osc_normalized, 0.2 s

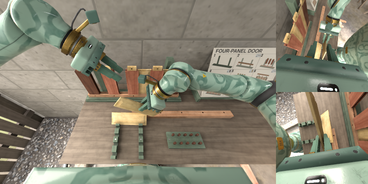R 359 -18 225, 0 51 -86, 100 0 0, 13. L 394 67 391, 0 -70 -71, -100 0 0, 33. Base. Head 0 51. Camera 144 -1 603, 62 0 -78, 0 -100 0

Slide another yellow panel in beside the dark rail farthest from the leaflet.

[0.122, -0.131, 0.124, 0.214, 0.000, 0.001, 1.00, 0.009, -0.009, -0.005, 0.000, 0.000, 0.000, 0.40, 0.000, 0.000, 0.000, 0.000, 0.000]
